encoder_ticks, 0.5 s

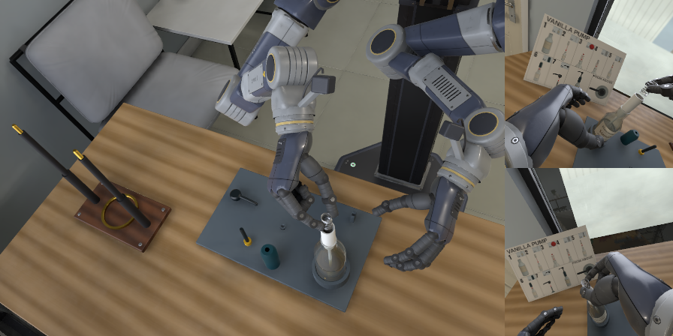R joints 24 56 -49 113 31 -86 88, 530 -18 265, 25 70 -67, 94 -34 0, 5, tips 16 33 124, 16 61 126, 7 44 67, -10 42 60, -21 41 54. L joints -86 57 105 128 5 -67 2, 479 70 162, 46 -73 -50, -85 -53 0, 76, tips 15 -1 124, 21 -92 126, 4 -93 125, -12 -93 122, -28 -94 108. Torso joints 552. Base. Camera 773 108 842, -40 -39 -83, -46 87 -19
2322,2680,1494,3331,2402,1071,3044,5,16,33,124,16,61,126,7,44,67,-10,42,60,-21,41,54,1070,2699,3244,3502,2100,1282,2075,76,15,-1,124,21,-92,126,4,-93,125,-12,-93,122,-28,-94,108,552,0,0,2048

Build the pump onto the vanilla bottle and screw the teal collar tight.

2335,2640,1472,3339,2372,1099,3032,0,17,37,123,16,57,124,7,44,67,-10,42,60,-21,40,55,1070,2699,3244,3502,2100,1282,2075,76,15,-1,124,21,-92,125,4,-93,125,-13,-93,122,-27,-94,107,552,0,0,2048
